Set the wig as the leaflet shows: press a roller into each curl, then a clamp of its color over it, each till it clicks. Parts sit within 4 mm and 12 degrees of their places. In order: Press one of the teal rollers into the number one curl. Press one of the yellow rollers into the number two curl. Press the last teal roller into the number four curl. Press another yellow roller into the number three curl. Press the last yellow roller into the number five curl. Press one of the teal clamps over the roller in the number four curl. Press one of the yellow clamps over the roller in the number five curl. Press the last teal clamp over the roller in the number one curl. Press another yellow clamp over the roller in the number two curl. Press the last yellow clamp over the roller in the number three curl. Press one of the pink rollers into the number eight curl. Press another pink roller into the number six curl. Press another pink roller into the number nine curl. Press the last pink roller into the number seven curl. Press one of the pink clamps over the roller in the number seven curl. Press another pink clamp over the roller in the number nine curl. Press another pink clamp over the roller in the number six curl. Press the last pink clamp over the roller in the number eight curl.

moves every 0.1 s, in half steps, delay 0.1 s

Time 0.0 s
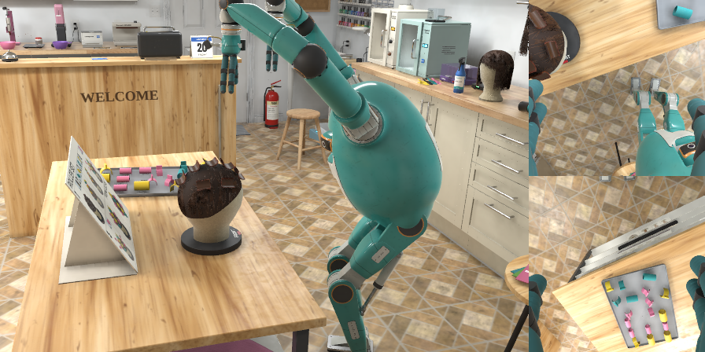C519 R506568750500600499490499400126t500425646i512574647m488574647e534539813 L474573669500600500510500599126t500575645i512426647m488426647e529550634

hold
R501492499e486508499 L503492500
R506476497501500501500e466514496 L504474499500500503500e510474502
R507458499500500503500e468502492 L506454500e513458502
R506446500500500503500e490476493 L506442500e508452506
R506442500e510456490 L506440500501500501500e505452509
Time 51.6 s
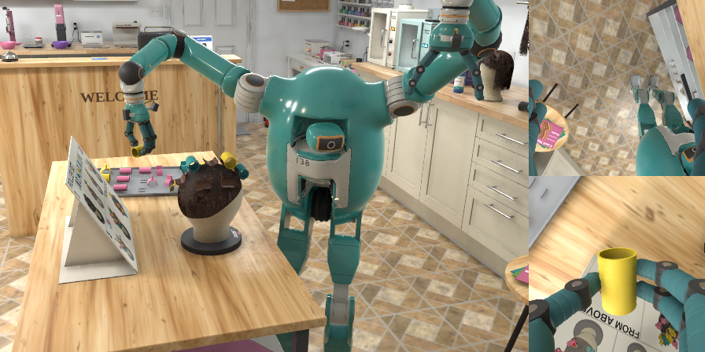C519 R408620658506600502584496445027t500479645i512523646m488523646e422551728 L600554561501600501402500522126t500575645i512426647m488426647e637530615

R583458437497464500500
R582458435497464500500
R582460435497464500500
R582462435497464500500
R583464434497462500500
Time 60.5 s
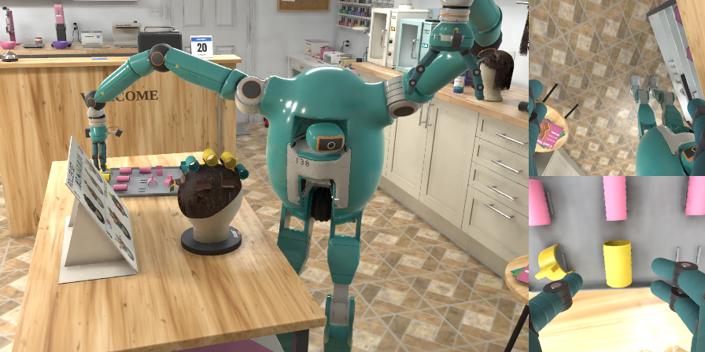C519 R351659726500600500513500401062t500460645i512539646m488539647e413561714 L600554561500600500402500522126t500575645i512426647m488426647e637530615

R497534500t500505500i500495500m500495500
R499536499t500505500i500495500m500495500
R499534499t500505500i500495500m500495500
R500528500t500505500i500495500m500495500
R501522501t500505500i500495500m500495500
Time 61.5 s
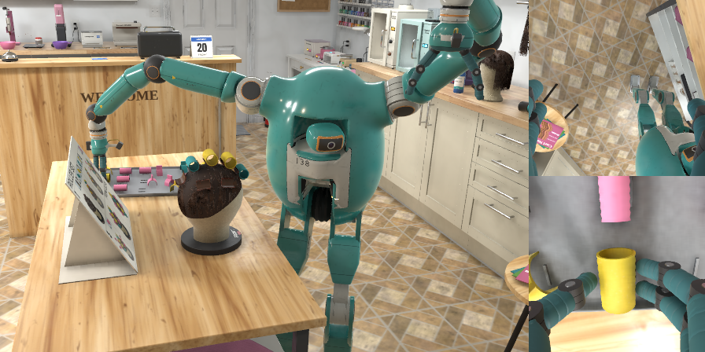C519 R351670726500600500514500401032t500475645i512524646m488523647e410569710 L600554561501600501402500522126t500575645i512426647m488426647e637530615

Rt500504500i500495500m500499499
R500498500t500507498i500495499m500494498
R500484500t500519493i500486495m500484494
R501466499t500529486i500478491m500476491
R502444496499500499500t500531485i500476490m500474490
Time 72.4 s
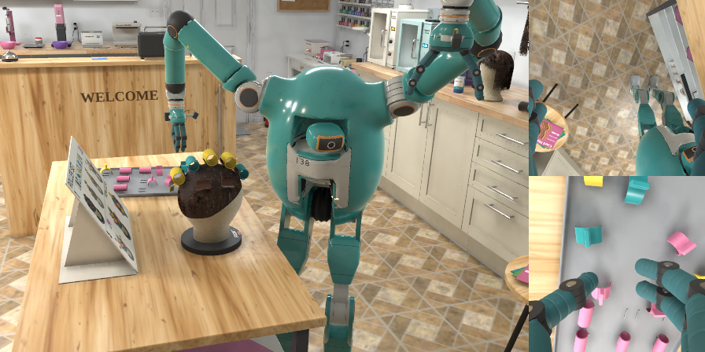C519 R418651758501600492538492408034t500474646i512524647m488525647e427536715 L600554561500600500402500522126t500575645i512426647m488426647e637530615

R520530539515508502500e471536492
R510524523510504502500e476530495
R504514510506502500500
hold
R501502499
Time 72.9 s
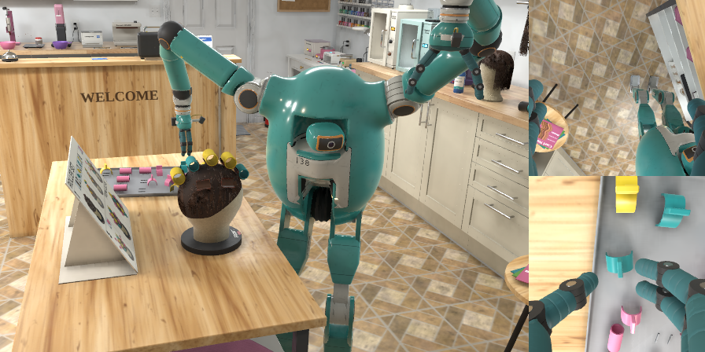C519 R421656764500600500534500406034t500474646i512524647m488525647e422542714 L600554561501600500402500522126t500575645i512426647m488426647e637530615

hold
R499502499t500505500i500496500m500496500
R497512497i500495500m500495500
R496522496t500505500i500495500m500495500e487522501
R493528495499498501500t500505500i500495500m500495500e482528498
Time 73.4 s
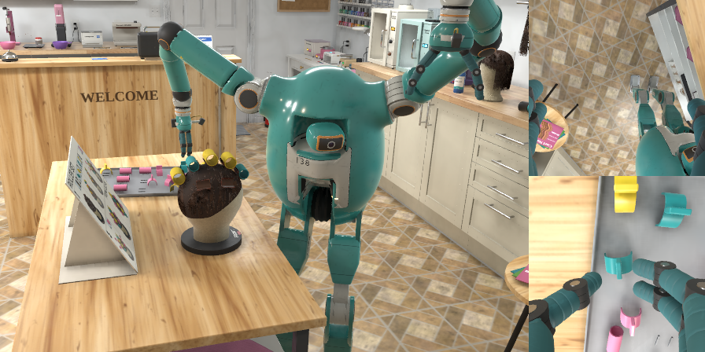C519 R420659763500600500534500406025t500479646i512520647m488521647e421544714 L600554561501600501402500522126t500575645i512426647m488426647e637530615

R493530495t500505500i500495500m500495500e482530498
R496528496500498500500t500505500i500495500m500495500e485526498
R499524499t500505500i500495500m500495500
R500518500t500505500i500495500m500495500
R500514500t500505500i500495500m500495500
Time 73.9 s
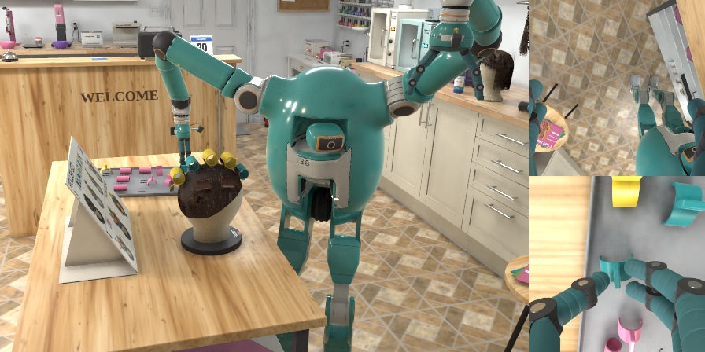C519 R419665762500600500535500406011t500486646i512513647m488514647e417551714 L600554561501600500402500522126t500575645i512426647m488426647e637530615

Rt500505500i500494500m500495500
Rt500505500i500494500m500495500
R500500500t500501500i500494500m500495500
Rt500503499i500497499m500498499
R500498500t500507496i500495497m500495497
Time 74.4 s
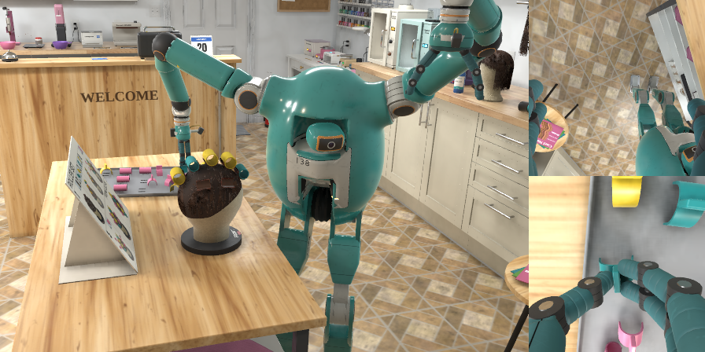C519 R419666762500600500535500406003t500489646i512509648m488510647e417551714 L600554561501600501402500522126t500575645i512426647m488426647e637530615

R500484500t500512494i500493495m500493496
R500466500i500492496
R499444496497500500500m500492497
R496432487496498498500
R486442458487494495500
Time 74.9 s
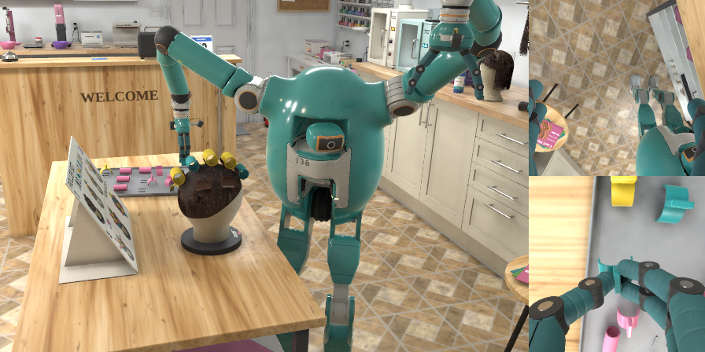C519 R419655761500600499536499407002t500491645i512509647m488509646e422543711 L600554561501600501402500522126t500575645i512426647m488426647e637530615

R476460427476490492500
R470478408471488489500
R470490403469486487500
R474494399468484486500
R476494397468484486500
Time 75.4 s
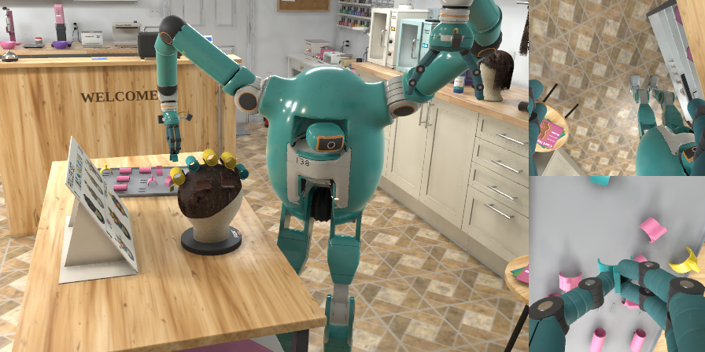C519 R412649737512596475545472415002t500491645i512509647m488509646e425537706 L600554561501600501402500522126t500575645i512426647m488426647e637530615

R479490397469482485500
R481488397471482483500
R485486402474482483500
R488486402474480483500
R491484402475478482500
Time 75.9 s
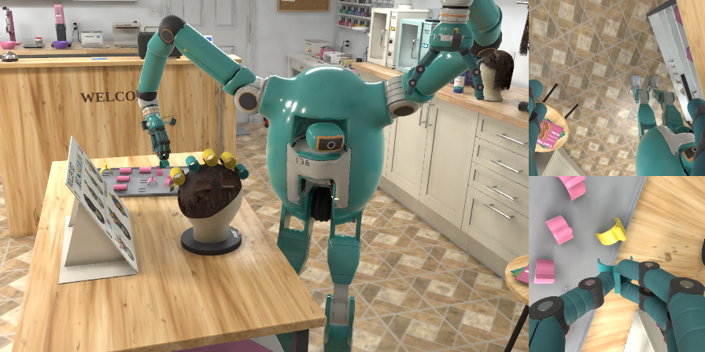C519 R408645709532583455552445435002t500491645i512509647m488509646e425538705 L600554561501600501402500522126t500575645i512426647m488426647e637530615

R494482405477478481500
R497478408478476482500
R499478408478474482500
R501476407481472482500
R505474408484472482500
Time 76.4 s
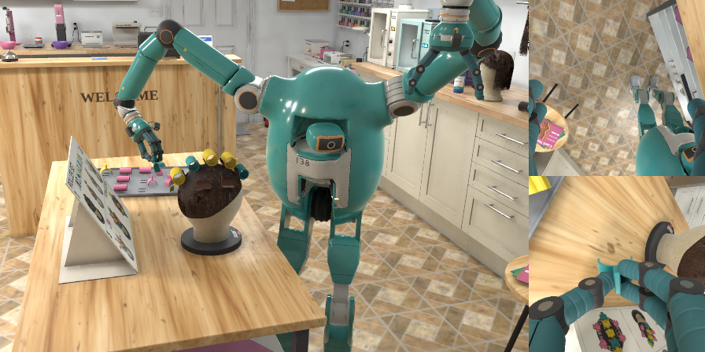C519 R409638683557567452554425460002t500491645i512509647m488509646e422542706 L600554561501600501402500522126t500575645i512426647m488426647e637530615

R508472411485470484500
R510472414486470485500
R512472413489468488500
R515470413489466491500
R516468417492466494500
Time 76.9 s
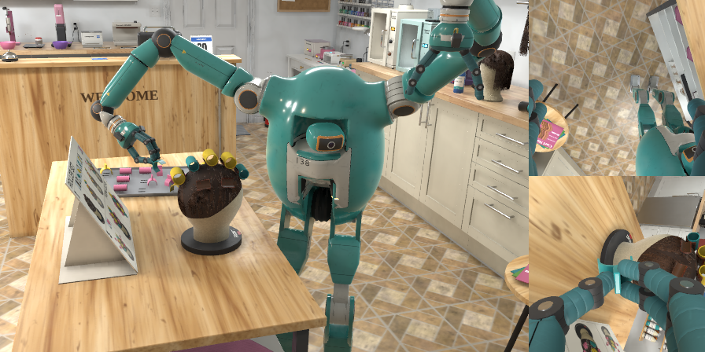C519 R412630660577553465552416486002t500491645i512509647m488509646e417550706 L600554561501600501402500522126t500575645i512426647m488426647e637530615

R520466419493466495500
R523466419496464498500
R526466419497464503500
R529462419498464507500
R533460421500466511500
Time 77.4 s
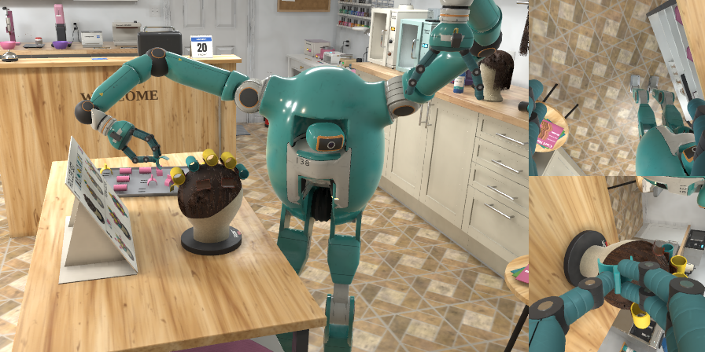C519 R419620639584553492554416507001t500491645i512509647m488509646e410568704 L600554561501600500402500522126t500575645i512426647m488426647e637530615

R536458421499468517500
R537456422501470521500
R543452425502474526500
R545448428502480531500
R549444433501486534500e514478421
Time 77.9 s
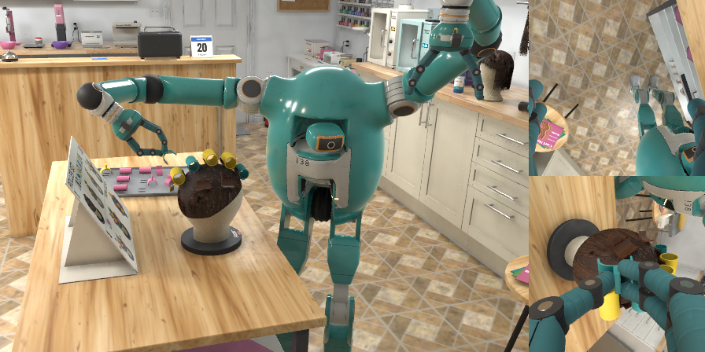C519 R429608620570570513567429521001t500491645i512509647m488509646e408582683 L600554561501600501402501522126t500575645i512426647m488426647e637530615

R552444438499492534500e517458430
R550454451499496531500e518460448
R548468464499500525500e514464465
R538494479499502514500e508480485
R526512493498502507500
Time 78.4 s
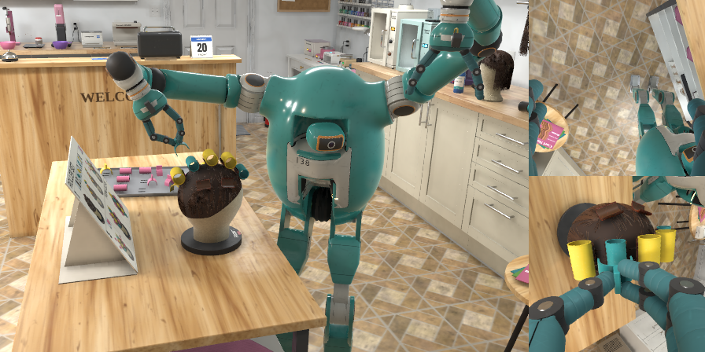C519 R441599608550585515582448523001t500491645i512509647m488509646e412573670 L600555561501600501402500522126t500575645i512426647m488426647e637530615

R513510499
hold
hold
hold
R504508502
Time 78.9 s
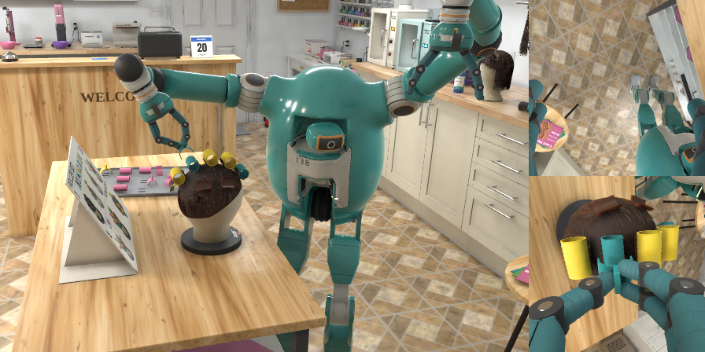C519 R443600608549586514583449523001t500491645i512509647m488509646e412573670 L600554561501600501402500522126t500575645i512426647m488426647e637530615

R507516505500498500500
R508520506499496499500
R510522505
R513524505
R513524505
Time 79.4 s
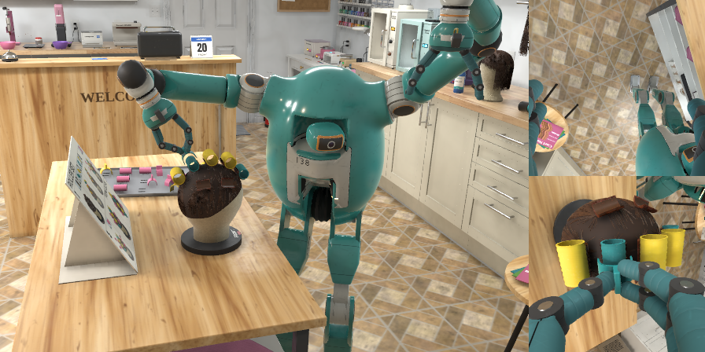C519 R446606609549586515582449525001t500491645i512509647m488509646e411574672 L600554561501600501402500522126t500575645i512426647m488426647e637530615

R511522503
R508522503
R508520503
R508520503t500509496i500490496
R508520503
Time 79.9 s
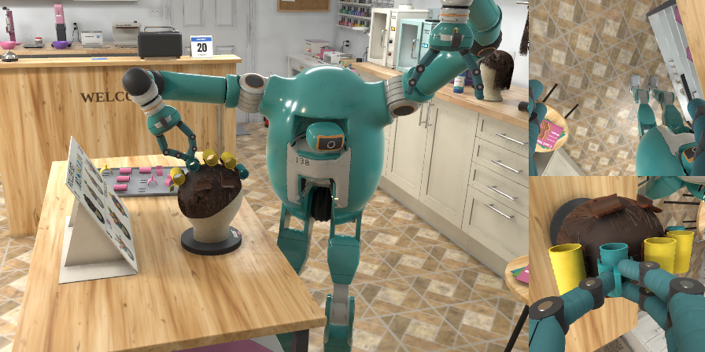C519 R447609609549586514582449525001t500491644i512509646m488509646e411575674 L600554561501600500402500522126t500575645i512426647m488426647e637530615

hold
hold
hold
R504510502
R500502500
R499496499
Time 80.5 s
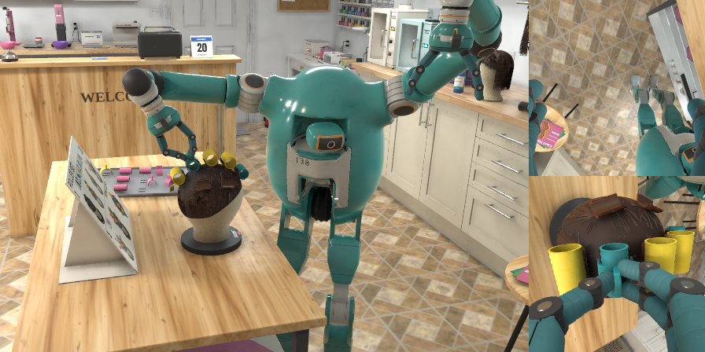C519 R447609609550586514582448525001t500491644i512509646m488509646e411575673 L600555561501600501402500522126t500575645i512426647m488426647e637530615

R499494499
R497494500
Rt500511496i500491497
hold
hold
R500500500t500508496i500493497m500494497
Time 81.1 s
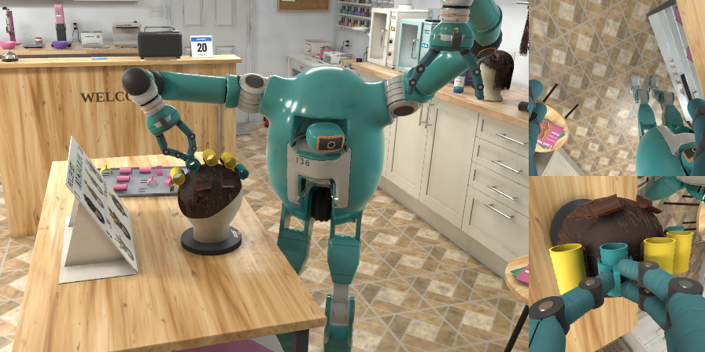C519 R447609609549586515582449525002t500490645i512509647m488510647e411575673 L600554561500600500402500522126t500575645i512426647m488426647e637530616

R501502499t500503499i500498499m500498499
Rt500499500i500501500m500501500
Rt500498500i500502500m500502500
Rt500497500i500503500m500503500
R500498500t500496500i500504500m500504500
R492486500t500488500i500512500m500511500
R479472501t500487500i500513499m500512500
R461470511500498494500
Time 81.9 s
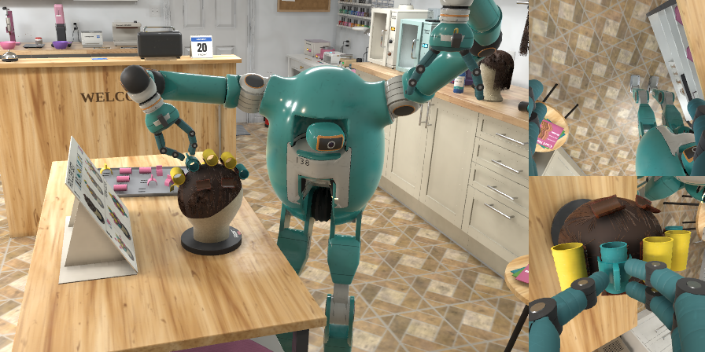C519 R445606609549586515582449525024t500479646i512520647m488520647e411574673 L600554561501600501402500522126t500575645i512426647m488426647e637530615

R447478528499498490500
R433504551498498483500
R427528568497498479500
R425540578494502479500
R426540579491504481500
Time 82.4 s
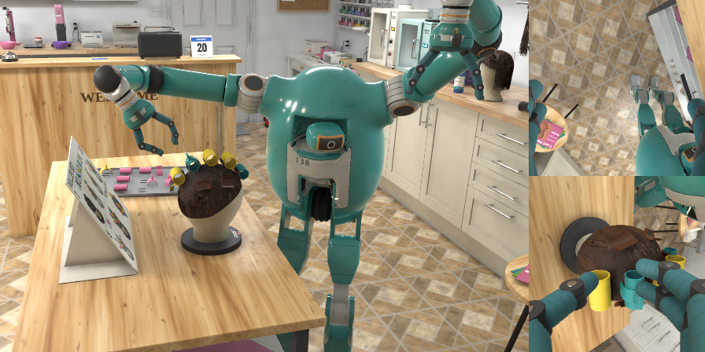C519 R428608623562577512573437527034t500474646i512525646m488525647e409572688 L600554561500600501402500522126t500575645i512426647m488426647e637530615

R429538582489508485500
R430538584488510490500
R432540585485512492500
R434540585483514497500
R433538587486516502500
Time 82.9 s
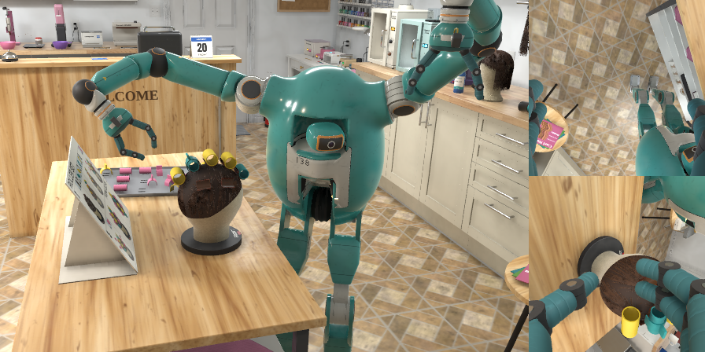C519 R409618645570572496569434529034t500474646i512525646m488525647e412560706 L600554561500600501402500522126t500575645i512426647m488426647e637530615

R436538587486514508500
R439538587485512511500
R440538588488512514500
R441536590491510517500e512484519
R443534591492508521500e509488519
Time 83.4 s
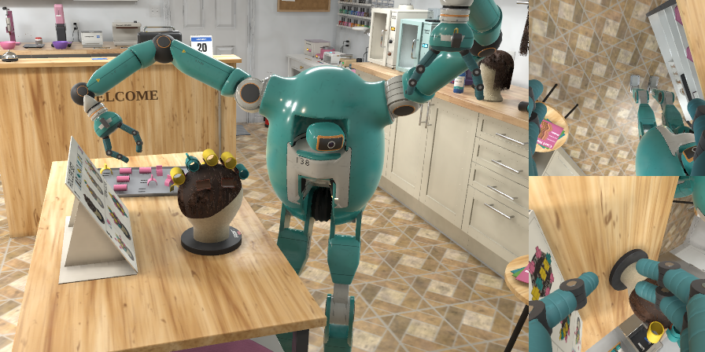C519 R392629668560577479579445527034t500474646i512525646m488525647e416552711 L600554561500600501402500522126t500575645i512426647m488426647e637530615

R445534591495506524500
R447534593498504524500
R448532591499502525500
R448532591500500527500
R448530594503496527500
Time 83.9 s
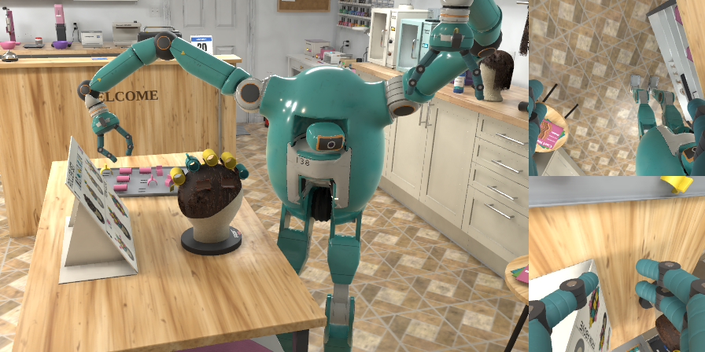C519 R377638693541588474590466525034t500474646i512525646m488525647e417551714 L600554561500600501402500522126t500575645i512426647m488426647e637530615

R448528594506494527500
R450526593509492527500
R451526594510490526500
R451524594512488525500
R451524594513486526500
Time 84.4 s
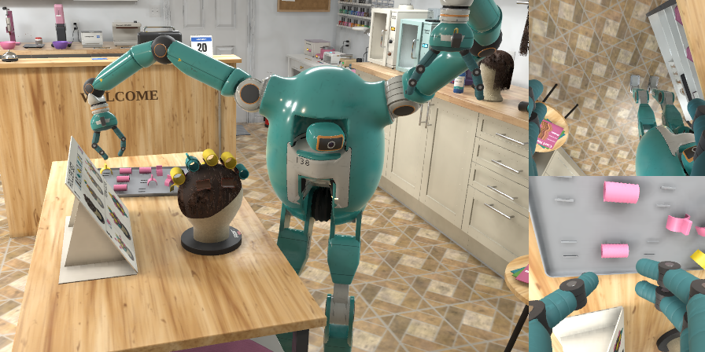C519 R362646719520596483594486531034t500474646i512525646m488525647e415556714 L600554561500600501402500522126t500575645i512426647m488426647e637530615

R454524594515484525500
R455522590515484522500
R459524579515484519500
R466526567514486515500
R477526546510490510500
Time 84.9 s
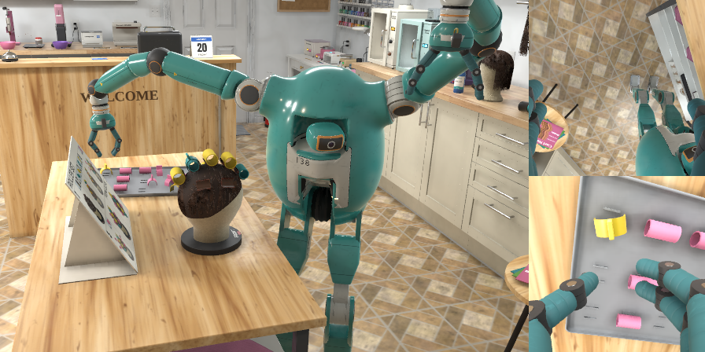C519 R350652742503600497590498543034t500474646i512525646m488525647e411566714 L600554561500600501402500522126t500575645i512426647m488426647e637530615

R486524529507494507500
R494514514
R498506504
hold
hold
hold
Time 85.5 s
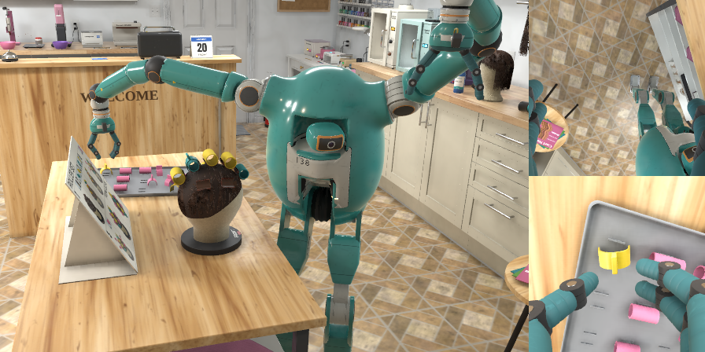C519 R348656746500600500589500546034t500474646i512525646m488525647e410570714 L600554561501600501402500522126t500575645i512426647m488426647e637530615

R497508500t500505500i500496500m500495500
R497518500t500506500i500495500
R497526500500498500500t500506500m500494500
R496528501t500506500i500495500m500494500
R496524501t500506500i500495500m500494500
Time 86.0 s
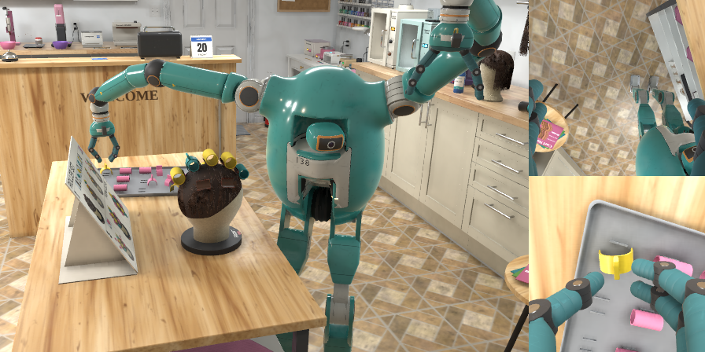C519 R348661746500600500589500546021t500481646i512520646m488518647e409575714 L600554561501600501402500522126t500575645i512426647m488426647e637530615

R499520501t500506500i500495500m500494500
R500516500t500506500i500495500m500494500
R500512500t500506500i500495500m500494500
R500506500t500506500i500495500m500494500
Rt500506500i500495500m500494500
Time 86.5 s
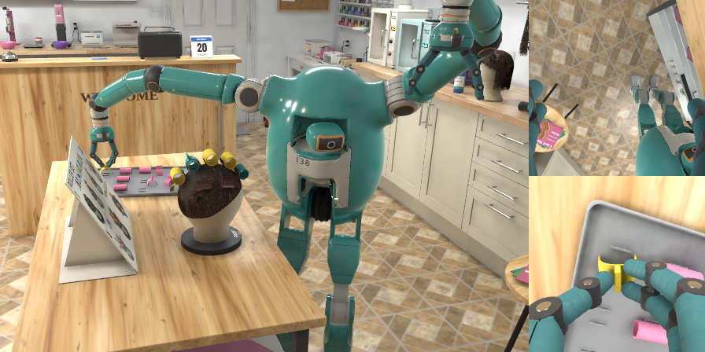C519 R347664746500600500589500546005t500490646i512513647m488510647e409578714 L600554561501600501402500522126t500575645i512426647m488426647e637530615

Rt500501499i500495500m500499499
Rt500502499i500499500m500497499
R500498500t500507497i500497498m500494497
R499484499t500511495i500495497m500491497
R499466499t500513494i500492496m500490496
R500444497501500499500
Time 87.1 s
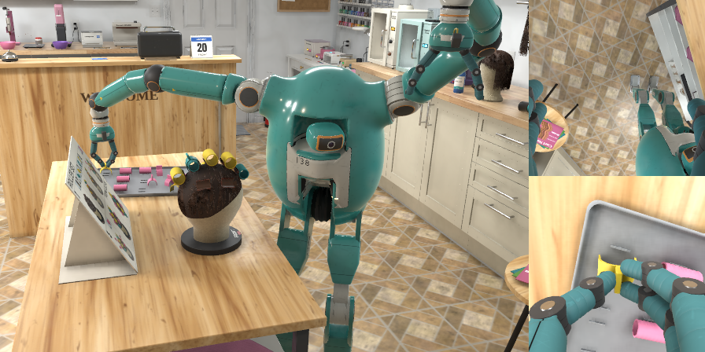C519 R347662746500600500589500546001t500492645i512511646m488509647e409575714 L600554561501600501402500522126t500575645i512426647m488426647e637530615

R500432492502500496500t500511495
R503438470505498485500
R503450448508496473500
R508466432511496468500
R517478421511498465500
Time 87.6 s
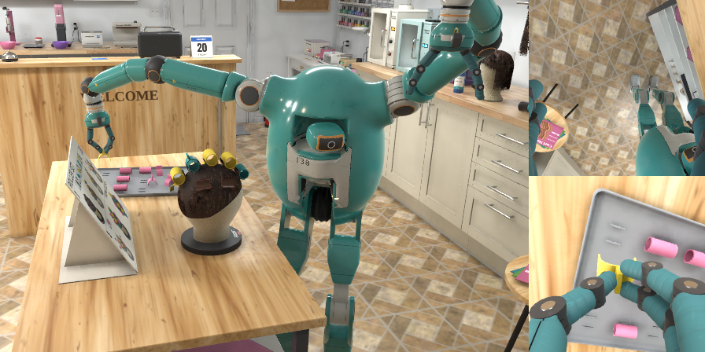C519 R348647738513599505587486548001t500492645i512511646m488509647e409573712 L600554561501600501402500522126t500575645i512426647m488426647e637530615

R528482412511502465500
R539482407511504468500
R546480406511508474500
R552476409511510476500t500509496i500493498m500492497
R556478413508510479500t500508497i500494498m500493497
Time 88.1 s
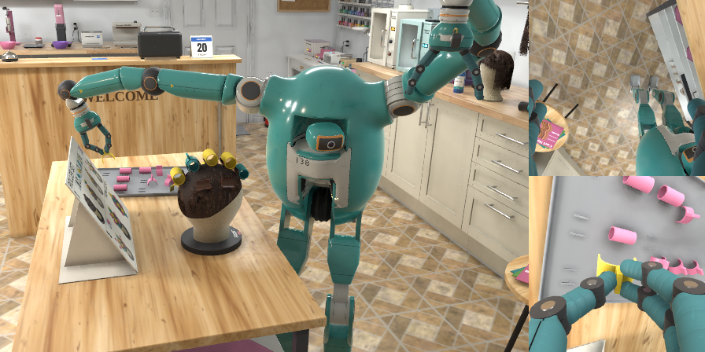C519 R358641714541590514580457542001t500492645i512511646m488509647e408574703 L600554561501600501402501522126t500575645i512426647m488426647e637530615

R557480414505510482500
R560478415503512483500
R560478415503514486500t500509496i500493497m500492497
R561476416502514487500
R561476416502512487500t500511495i500492497m500491496
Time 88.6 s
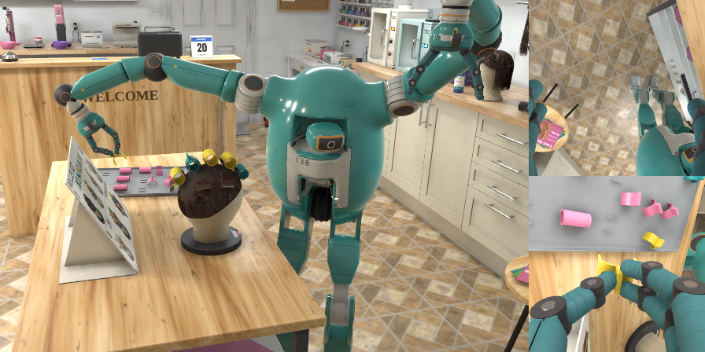C519 R375635691555582513576444531001t500492646i512511646m488509647e410565706 L600554561501600501402500522126t500575645i512426647m488426647e637530615

R560476415502512487500
R558474416501512486500
R556474419499512487500i500491497
R553474419500510489500
R545476428500508489500t500509496i500493497m500492497
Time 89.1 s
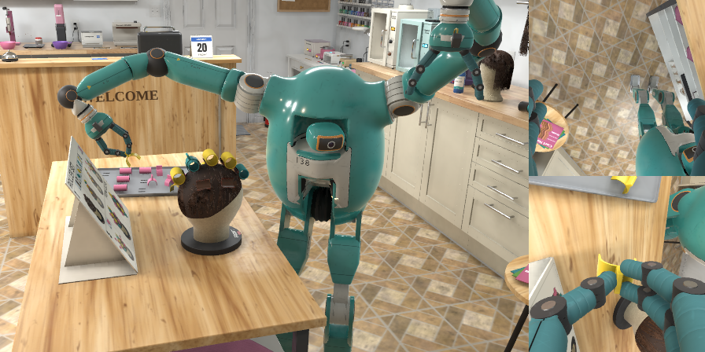C519 R391627669565575508572435523000t500492646i512511646m488508647e411563705 L600554561501600501402500522126t500575645i512426647m488426647e637530615

R535478441500506492500t500508497i500494498m500493498
R526484454499504493500
R517490468500504494500m500493497
R508494485i500494497
R503498494
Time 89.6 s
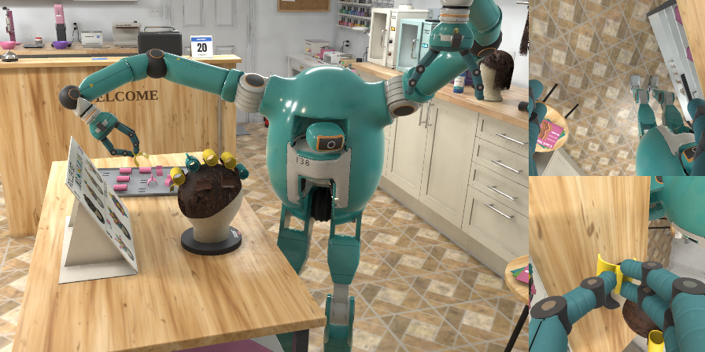C519 R398623655570571506569430519001t500492646i512511647m488508647e410564701 L600554561501600501402500522126t500575645i512426647m488426647e637530615

hold
hold
B500500501
B500499511
B500498528
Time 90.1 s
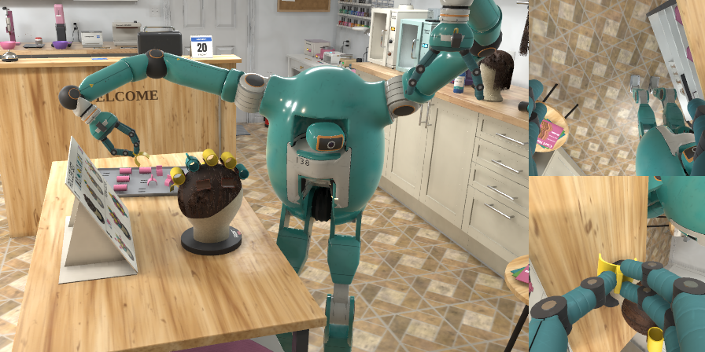C519 R399622655571571506569430519001t500492646i512511646m488509647e410564700 L600554561501600501402500522126t500575645i512426647m488426647e638530616

R500500500 B501497544
B501496551
B501496549
B500497536
B500499517
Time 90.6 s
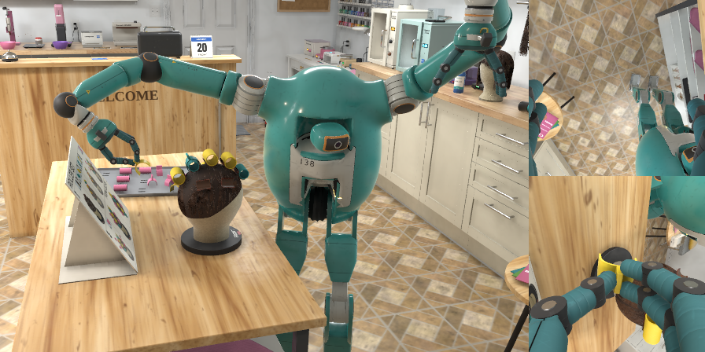C519 R405622631569571517565430530001t500492646i512511646m488509647e409564677 L619554571500600501400500506126t500575645i512426647m488426647e647530632

hold
hold
hold
hold
hold
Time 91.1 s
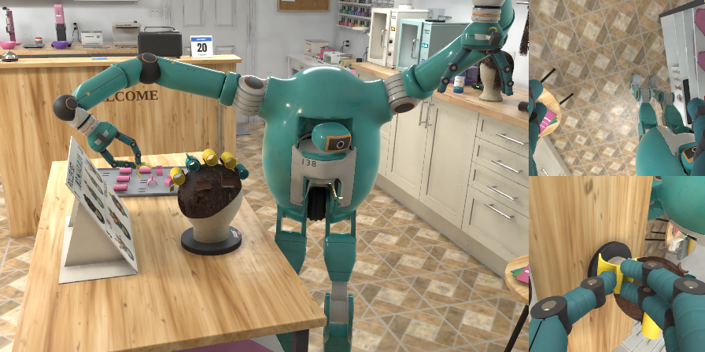C519 R406622629568571518564430531001t500492646i512511646m488509647e409564677 L621554572500600501400500504126t500575645i512426647m488426647e648530633

hold
R508494485
R517488468499502499500
R529482452499502496500
R541478441500504494500
